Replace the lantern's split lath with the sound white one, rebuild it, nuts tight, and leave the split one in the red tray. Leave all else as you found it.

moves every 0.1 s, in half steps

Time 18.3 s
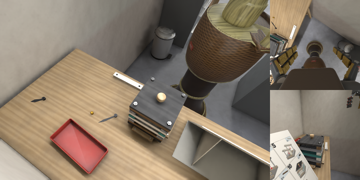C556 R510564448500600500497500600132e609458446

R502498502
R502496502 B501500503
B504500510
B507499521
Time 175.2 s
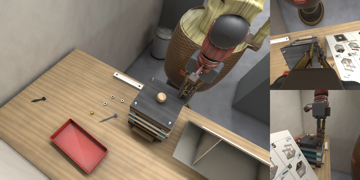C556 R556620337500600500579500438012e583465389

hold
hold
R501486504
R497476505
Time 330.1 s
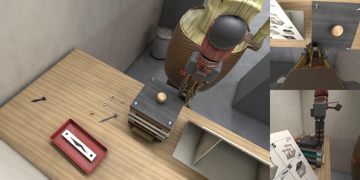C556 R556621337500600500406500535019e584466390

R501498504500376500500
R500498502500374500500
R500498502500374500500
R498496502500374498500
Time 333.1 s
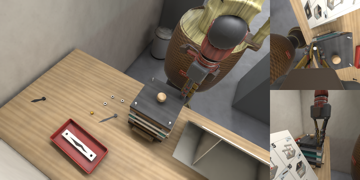C556 R556621337500600500421500439012e584465390

R501498504500622500500
R501498504500622500500
R501498504500622500500
R501498504500622500500
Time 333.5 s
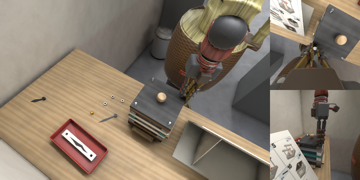C556 R556621337500600500402500521012e584466390

R501498504500622500500
R501498504500622500500
R501498504500622500500
R501498504500622500500
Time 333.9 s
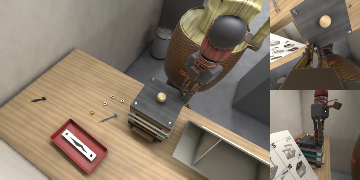C556 R556621337500600500453500588012e584466390

R501498504500622500500
R501498504500622500500
R501498504500622500500
R501498504500622500500
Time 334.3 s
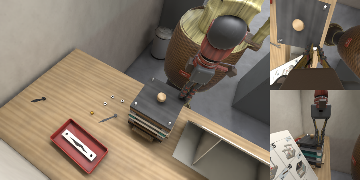C556 R556621337500600500538500593012e583466390

R501498504500622500500
R500498502500622500500
R500498502500622502500
R500498502500622502500
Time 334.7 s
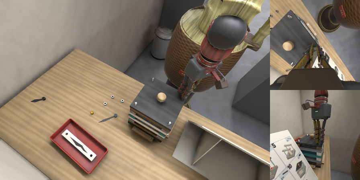C556 R556621337500600500595500531012e583466389

R500498502500614500510
R500496502500574500507
R500496502500530500500
hold
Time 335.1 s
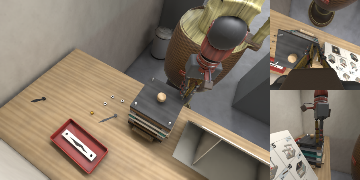C556 R557621337500600501599500487014e583466389

R500496502498500500500
hold
R499498504
hold
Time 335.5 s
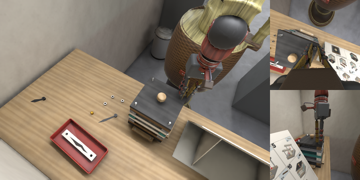C556 R557621337500600500599500487020e584466390

hold
hold
R500496502500450500500
R501496504500400500500
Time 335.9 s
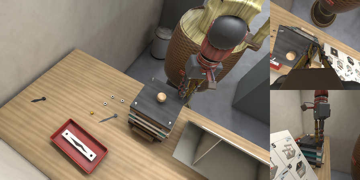C556 R557621337500600500600500510020e583466389

R501498504500376500500
R501498504500376498500
R498498502500374498500
R498496502500374498500
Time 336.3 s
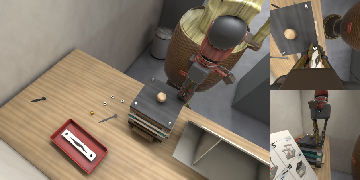C556 R556621337500600500555500584020e583466389

R498496502500374500500
R501496504500374500500
R501498504500374500500
R501498504500376498500
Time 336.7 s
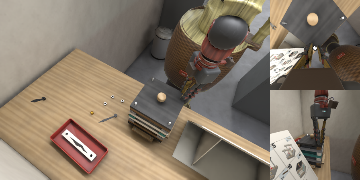C556 R557621337500600500468500595020e584465389

R498498502500376498500
R498496502500374498500
R498496502500374500500
R501496504500374500500
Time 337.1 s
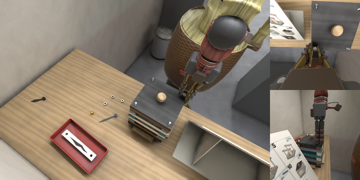C556 R556621337500600500406500535019e583465389

R501498504500374500500
R501498504500374498500
R498498502500376498500
R498496502498376498500
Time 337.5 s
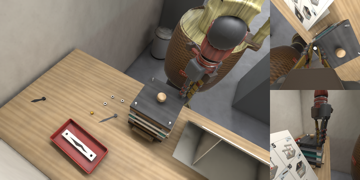C556 R556621337500600500414501449020e583466389

R500496502498374500500
R501496504500374500500
R501498504500374500500
R498498502500378500489
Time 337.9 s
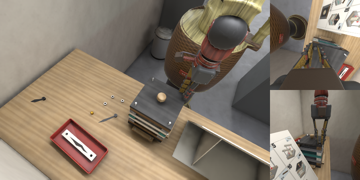C556 R557621337500600500487500401020e583465389

R498498502500390500500
R500496502500410498500e500504500
R501496504500448498500
hold
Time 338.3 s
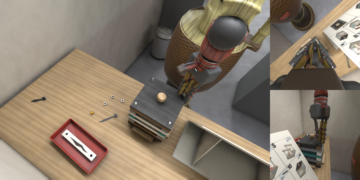C556 R557621337500600500538500408014e584466390

R499496504498498500500
hold
R501498504500500500500
R500498502500500500495
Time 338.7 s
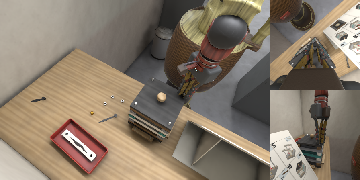C556 R557621337500600500539500408012e584466390

hold
hold
R499498504500548500500
R499498504500596500500
